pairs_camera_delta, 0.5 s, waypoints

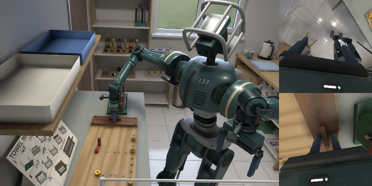R -158 159 1489, -4 88 47, 2 -46 89, 32. L 299 211 738, -4 88 47, -53 -42 74, 110. Base. Camera 887, 4 -88 -47

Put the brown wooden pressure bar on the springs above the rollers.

R: position x=+0 y=+1 z=+0 rotation rx=-0.1 ry=-0.2 rz=+0.1 grip=-32 | L: position x=+0 y=+0 z=+0 | base forward=+0 left=+0 turn_left=+0.0
